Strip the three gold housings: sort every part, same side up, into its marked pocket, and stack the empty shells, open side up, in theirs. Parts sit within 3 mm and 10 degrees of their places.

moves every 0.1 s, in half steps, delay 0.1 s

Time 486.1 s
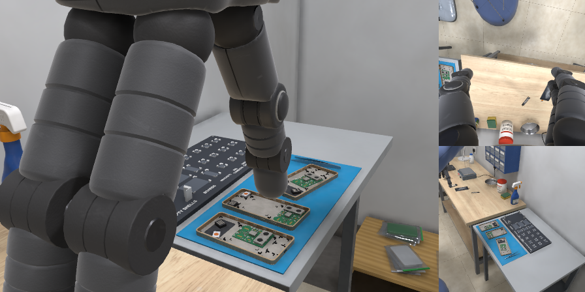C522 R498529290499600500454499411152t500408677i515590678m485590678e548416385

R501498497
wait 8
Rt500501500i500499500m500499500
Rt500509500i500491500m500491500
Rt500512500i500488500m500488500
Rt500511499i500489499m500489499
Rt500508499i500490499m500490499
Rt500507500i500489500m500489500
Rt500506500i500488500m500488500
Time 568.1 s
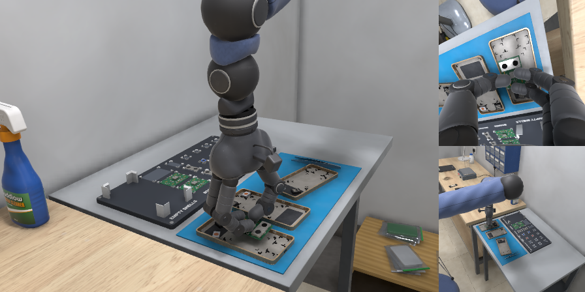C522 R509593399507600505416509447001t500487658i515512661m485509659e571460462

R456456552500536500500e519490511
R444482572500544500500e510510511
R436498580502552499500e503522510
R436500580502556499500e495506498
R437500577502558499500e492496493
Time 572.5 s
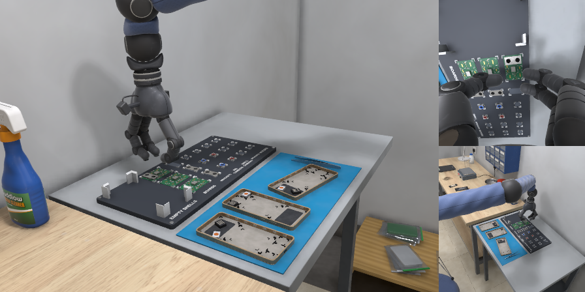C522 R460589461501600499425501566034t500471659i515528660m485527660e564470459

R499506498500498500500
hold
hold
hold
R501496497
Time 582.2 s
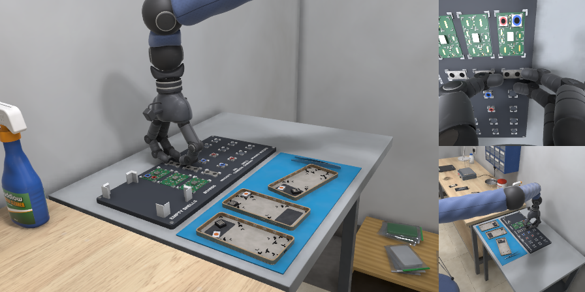C522 R469597475500600500421500562025t500472659i515526661m485514660e572473466

Rt500499500
hold
Ri500498499
Rm500501500
hold
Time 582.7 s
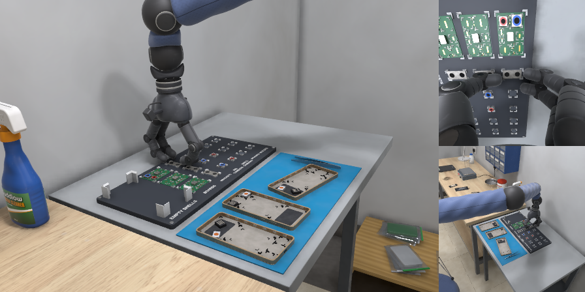C522 R469597475500600500421500562035t500471659i515529660m485527660e572473466

Ri500499500
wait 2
R498486496502496499500t500509499i500492500m500492500
R497474495502490499500t500512499i500488500m500488500
R495460489500468500500t500511500i500488500m500489500
R491456486498444501500t500498500i500500499m500500499
R486462480498434501500t500499499i500500499m500500499e481462474
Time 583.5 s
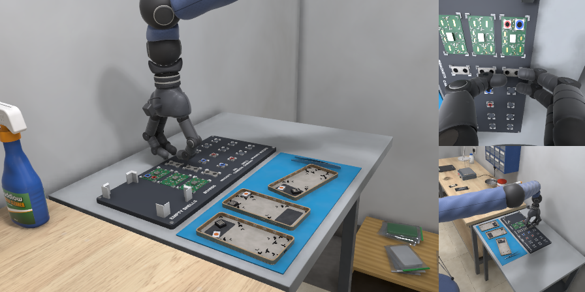C522 R468593475500600500415500552014t500481658i515518660m485518660e571470465

R482476476500432500500t500501500i500498500m500497500
R477488471500430500500m500496501
R477496471500430500500t500500501i500501500m500501500e473504477
R478496473500428500500t500502499i500499499m500499499e473506477
R481496474500430500500t500503500i500499500m500499500e474510479
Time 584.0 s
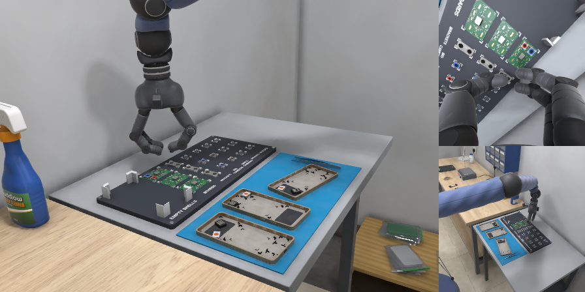C522 R463587469500600500400500497012t500482659i515516660m485516660e566462458

R480496472500430500500t500501499m500498500e477512480
R479498470498430501500t500501499i500498500m500498500e476508478
R479498470498428501500t500499500i500501500m500501500e474512479
R476498469501428502500t500502500i500499500m500499500e473508476
R475504467501430502500t500502500e473514476
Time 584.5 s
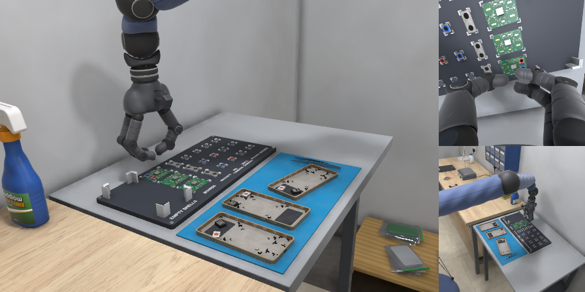C522 R457587462500600500428500431009t500483658i515515659m485515660e561462454

R476510469500434500500e470524475
R482516477500450500500t500500501
R490518485500468500500m500500501
R499510494500484500500
hold
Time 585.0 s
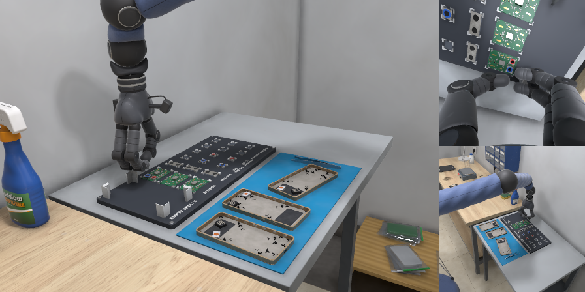C522 R452591456500600500472500404007t500484659i515514659m485514660e556464448

R501496497
hold
hold
hold
R509502496
R519506493
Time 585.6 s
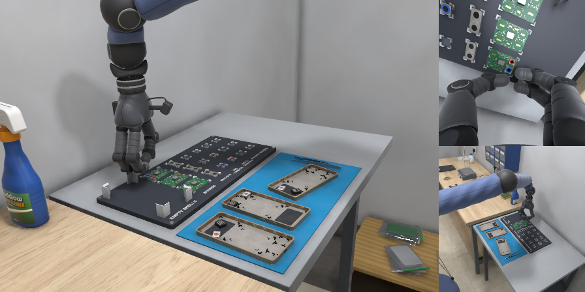C522 R451591456500600500474500403008t500484659i515514659m485514661e555464448

R531510490500502500500m500501500
R539514488500504500500
R531518487
R520516490
R510512493
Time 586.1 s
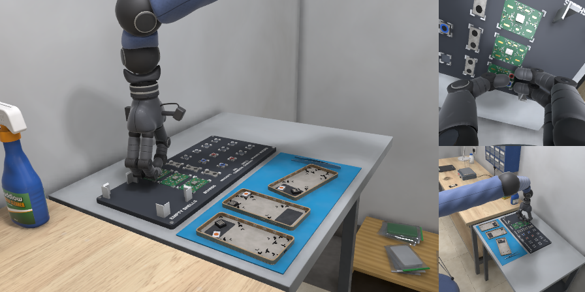C522 R459595454500600500472500404008t500484659i515514659m485514660e561464454

R503508496
R501504497
hold
Rt500504500i500497501m500496500
Rt500505500i500496501m500495500
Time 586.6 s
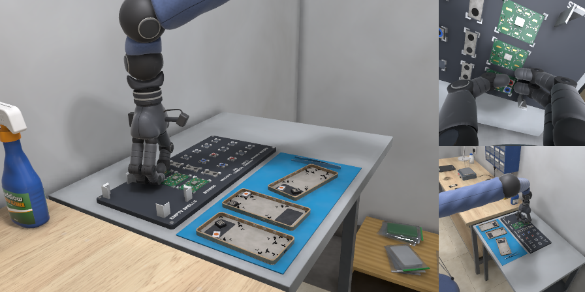C522 R460597453500600500472500404008t500484659i515514659m485515660e561466455

Rt500505500i500495500m500495500
Rt500500499i500495499m500500499
Rt500501498i500499499m500497498
Rt500503497i500500499
Rt500503498
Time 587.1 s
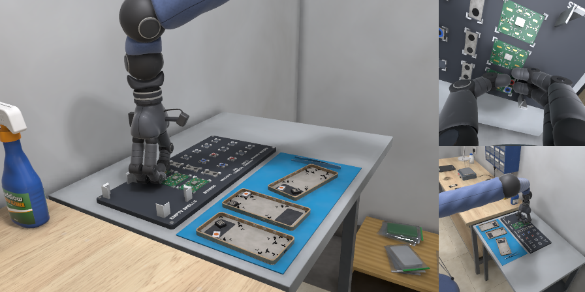C522 R460597453500600500472500404002t500486659i515509660m485513661e561466455

hold
Rm500496498
hold
hold
hold
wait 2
